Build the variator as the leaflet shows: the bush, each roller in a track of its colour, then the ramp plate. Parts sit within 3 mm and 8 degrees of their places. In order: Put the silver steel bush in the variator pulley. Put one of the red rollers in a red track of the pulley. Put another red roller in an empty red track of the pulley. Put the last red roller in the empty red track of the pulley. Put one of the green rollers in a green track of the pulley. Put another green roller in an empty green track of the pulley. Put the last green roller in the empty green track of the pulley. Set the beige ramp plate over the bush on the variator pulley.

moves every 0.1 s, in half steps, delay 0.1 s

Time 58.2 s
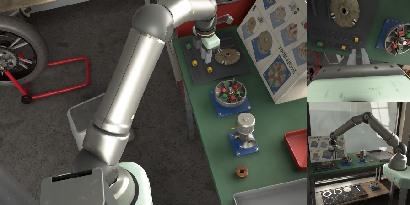C551 R516741490500600499541500409016e481638418

R467500599500522500500
R467502599500522500500
R469502597501520499500
R472506592501516499500
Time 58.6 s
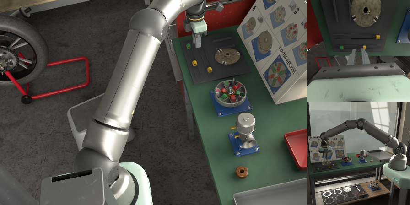C551 R509741512500600499524499403016e476651432

R473516584501512501500
R481528558
R492536530501502499500
R498530513
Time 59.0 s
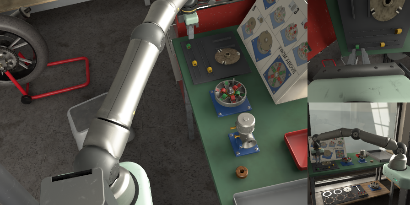C551 R504746527499600500517500401016e472671443

R500522506
R501510501
R501504499
hold
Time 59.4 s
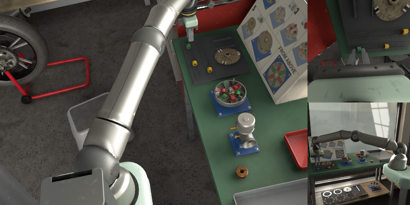C551 R503750528500600500517500401016e472676445

hold
hold
R497510500500500500509
R496520499
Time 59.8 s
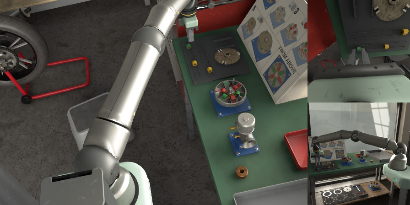C551 R504750528500600500517500401017e472676444

R494532497
R496534499
R497530500
R500522500
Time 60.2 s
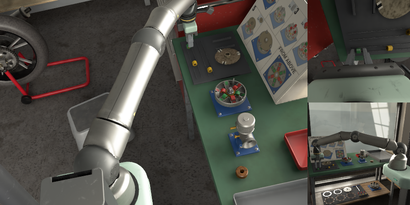C551 R502757527500600500517500401025e472677445

R500510500
hold
hold
R500500500500500500475
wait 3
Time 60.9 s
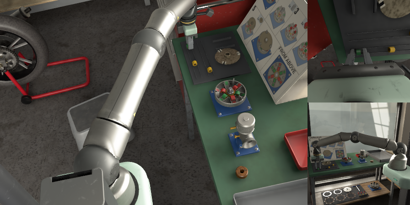C551 R502759527500600500517500401025e472678445

hold
hold
R500498500
R500490500
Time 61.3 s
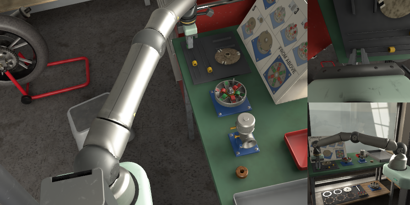C551 R502759527500600500517500401013e472678445

R500476500
R501452499500498500500
R503432492500492500500
R513428470500476500500
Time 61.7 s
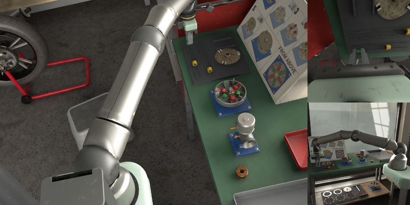C551 R503751527500600500518500402013e472675444

R526436447500460500500e525410457
R534460428499448501500
R537484423499440501500
R537498420500438500500
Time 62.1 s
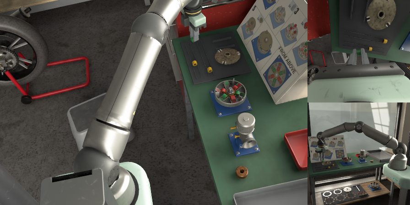C551 R508740515500600500549500413013e476657436

R538498419500438500500
R539500417500436500500
R538500419500436500500
R539500417500436500500
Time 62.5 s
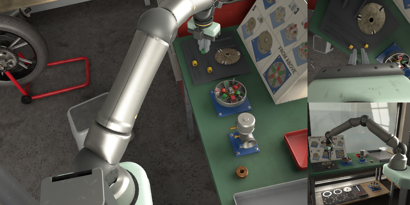C551 R517740497500600501584500446013e483645423

R538500419499436499500e536470440
R538500419497438500500
R539500417500440500500
R541502416500448500500
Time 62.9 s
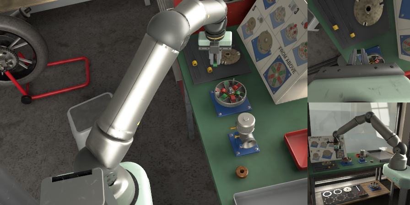C551 R525740479500600500600500491013e490637409

R539504417500458500500
R529518438499476501500
R519528459499492501500
R510528482
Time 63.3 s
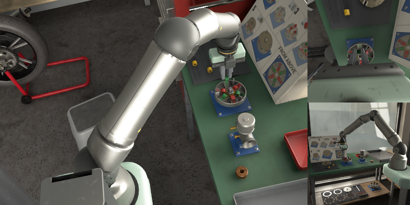C551 R532742463500600500599500517013e495633398

R503518494
R500510500
hold
R500502500
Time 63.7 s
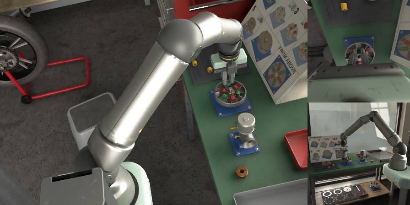C551 R533746462500600500599501517013e497635398

hold
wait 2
R500502500
R500506500
R500508500501498499500
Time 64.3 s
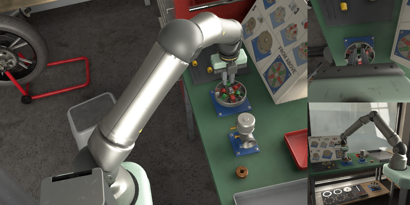C551 R533746462500600500599500517013e497635398

R500510500
R500510500500500500500
R500512500
R500510500
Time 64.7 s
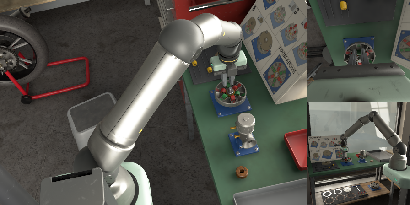C551 R533749462500600500598500518013e497636398

R500510500
R500508500
hold
hold
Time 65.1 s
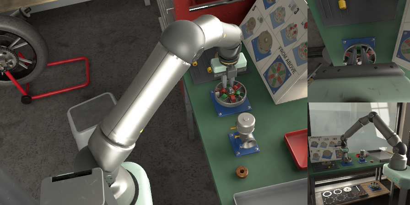C551 R533751462500600500598500518013e498637399

R500500500500500500510
R500500500500500500503
hold
hold
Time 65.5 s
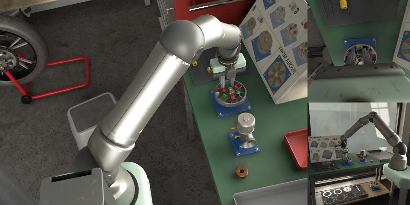C551 R533751462500600500598500518016e498637399

hold
hold
hold
R500494500
R500486500
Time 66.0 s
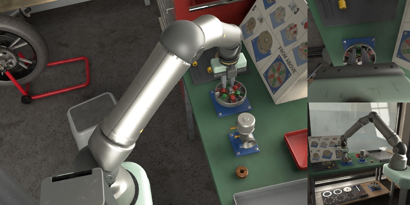C551 R533751462500600500598500518016e498637399

R500476500
R500470503
R501466513500502500500
R502466528500506500500
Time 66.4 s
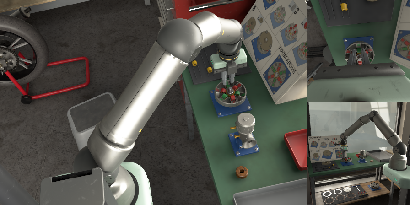C551 R533745462500600500599500517016e496635398

R505478554499520499500
R509494578499536496500
R511502595500548494500e493548568
R511500601500554494500e492558572
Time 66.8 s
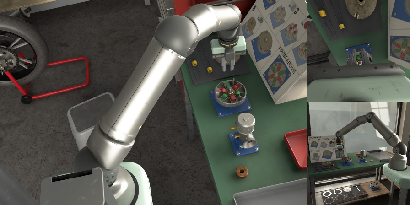C551 R535741476502600500600498498016e494638405

R511500601500556494500
R510502599502556493500
R511506595502548493500
R511512586500538494500
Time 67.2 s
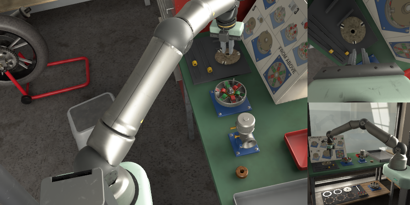C551 R537741497506600498590494457016e492652422

R506526561500522497500
R504536533501508499500
R504530513
R501520504
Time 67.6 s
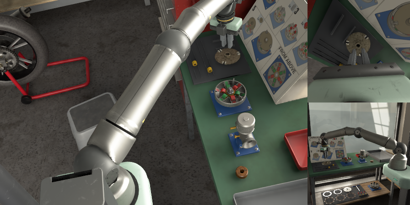C551 R539747509507600497583492444016e490671433

R500510500
hold
hold
hold
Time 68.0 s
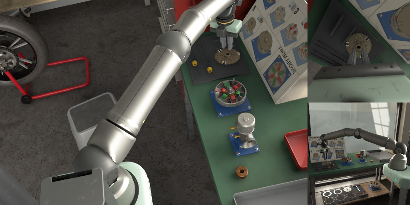C551 R539749509507600497583492444016e490673434

R501512499500500500524
R504524499
R504534499
R501536499
